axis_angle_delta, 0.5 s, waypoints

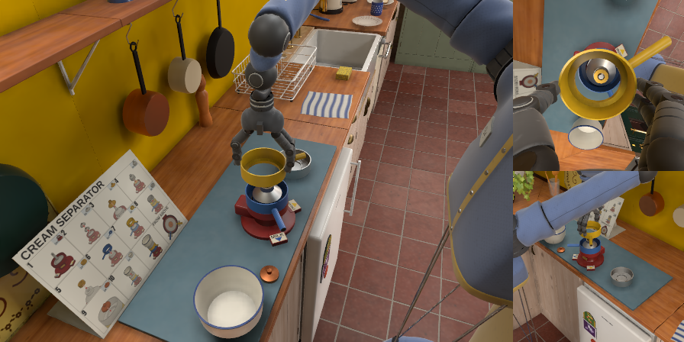R 652 -91 1165, 1 0 -100, -99 -16 -1, 121, tips 0 -74 177, 15 70 178, -15 70 178. Base. Camera 383 686 1819, 27 -72 -64, -95 -31 -5

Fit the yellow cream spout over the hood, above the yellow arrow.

position: -0.4 -0.3 -5.3; rotation: -0.23 0.97 0.08 0.7; gripper: 10.6; thumb: 0.0 1.4 0.1; index: 0.0 -1.2 0.1; middle: 0.0 -1.1 0.1
base: 0.0 0.1 0.0
